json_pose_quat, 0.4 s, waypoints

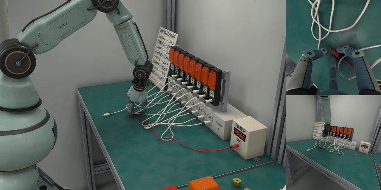R 446 144 18, -6 37 -93, 18 -91 -37, 21, tips 0 -18 146, 17 9 146, -17 8 146. Base. Camera 23 -1136 681, 32 86 -40, 94 -35 -2
{"arm": {"position": [0.446, 0.144, 0.018], "rotation": [0.190, -0.977, -0.096, 0.013], "gripper": 0.021, "thumb": [0.000, -0.018, 0.146], "index": [0.017, 0.009, 0.146], "middle": [-0.017, 0.008, 0.146]}, "base": [0.000, 0.000, 0.000]}

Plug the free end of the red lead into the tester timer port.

{"arm": {"position": [0.446, 0.145, 0.015], "rotation": [0.191, -0.977, -0.096, 0.014], "gripper": 0.014, "thumb": [0.000, -0.016, 0.147], "index": [0.012, 0.007, 0.147], "middle": [-0.012, 0.006, 0.147]}}
